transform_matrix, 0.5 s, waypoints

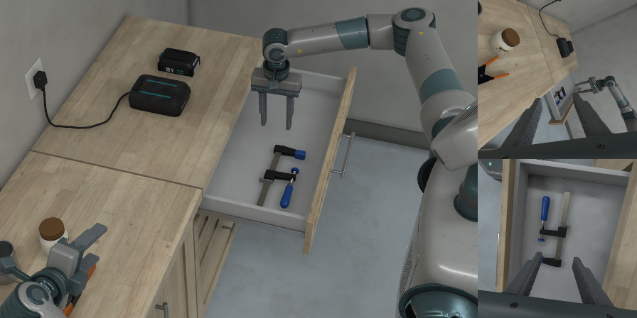R 514 -604 920, -5 -1 -100, 100 0 -5, 60. L 729 73 1114, -1 -90 -43, -18 -42 89, 60. Camera 228 842 2224, 19 -69 -70, -96 -28 2
right matrix: 0.001 0.999 -0.050 0.514 1.000 -0.002 -0.013 -0.604 -0.013 -0.050 -0.999 0.920; gripper: 0.060
left matrix: 0.984 -0.176 -0.013 0.729 -0.087 -0.420 -0.903 0.073 0.153 0.890 -0.429 1.114; gripper: 0.060

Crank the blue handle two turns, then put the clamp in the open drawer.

done
